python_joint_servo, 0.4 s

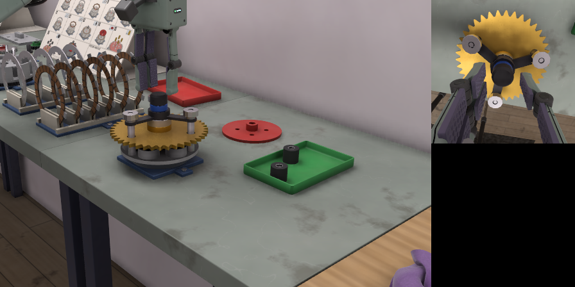R joints -15 107 68 112 66 103 78, 520 -287 148, 0 0 -100, 0 -100 0, 43. Torso joints 581. Base. Camera -193 -908 417, 76 53 -38, 58 -81 1
arm.servo_j([-0.270, 1.863, 1.180, 1.950, 1.148, 1.804, 1.353])
arm.gripper.move(0.043)
torso.move(0.581)
base.move(0.000, 0.000, 0.000)

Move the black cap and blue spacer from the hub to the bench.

arm.servo_j([-0.277, 1.827, 1.225, 1.996, 1.192, 1.765, 1.341])
arm.gripper.move(0.018)
